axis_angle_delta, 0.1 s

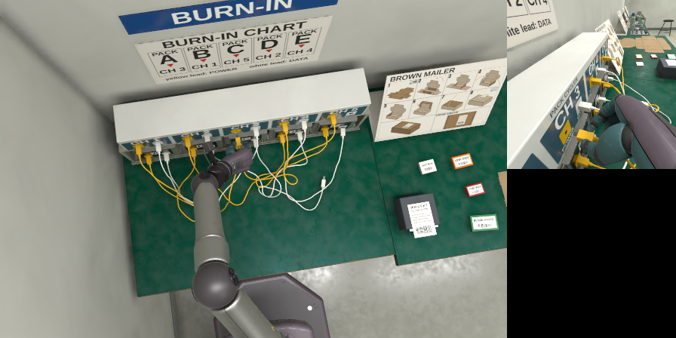R 712 17 201, 64 -1 -77, -2 -100 0, 3, tips 15 35 124, 16 60 125, 7 45 63, -10 42 56, -22 41 51. Base. Camera 363 34 1581, 18 -4 -98, -17 -99 0

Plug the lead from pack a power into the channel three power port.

position: 0.3 0.1 0.0; gripper: 0.0; thumb: 0.1 1.5 -0.5; index: 0.2 -1.4 -0.5; middle: 0.0 0.0 0.0; ring: 0.0 0.0 0.0; little: 0.0 0.0 0.0
base: 0.0 0.0 0.0
